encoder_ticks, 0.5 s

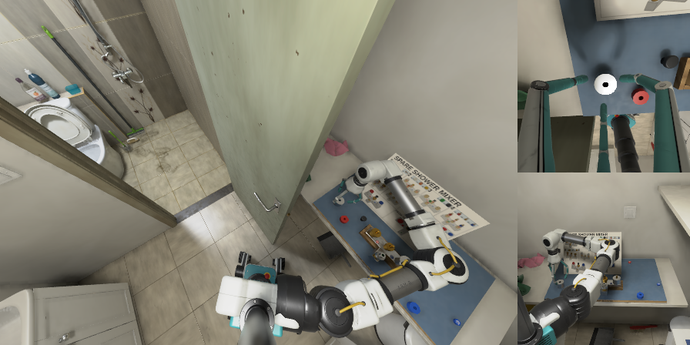R joints 93 70 -87 91 -90 92 14, 523 -392 931, 0 1 -100, -99 -14 0, 71, tips 0 -42 199, 36 21 199, -36 21 199. Torso joints 321. Base. Camera 94 0 1830, 50 8 -86, 15 -99 -1
3108,2840,1055,3087,1023,3097,2202,71,0,-42,199,36,21,199,-36,21,199,321,0,0,2048

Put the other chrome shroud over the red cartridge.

3084,2844,1046,3090,1010,3068,2201,59,0,-36,199,29,17,199,-29,17,199,321,0,0,2048
